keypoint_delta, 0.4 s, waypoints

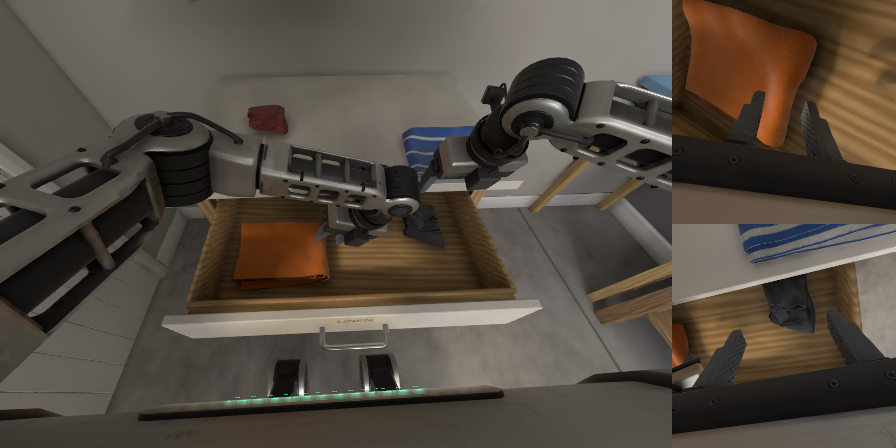R 213 327 325, -1 94 34, 100 0 5, 86. L -13 438 278, -50 85 16, 86 48 15, 40. Base. Head -3 54. Camera 1188, 0 81 58, 100 0 0

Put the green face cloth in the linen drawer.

R500500500 L502453499524505504519516506 B500500500 E500500
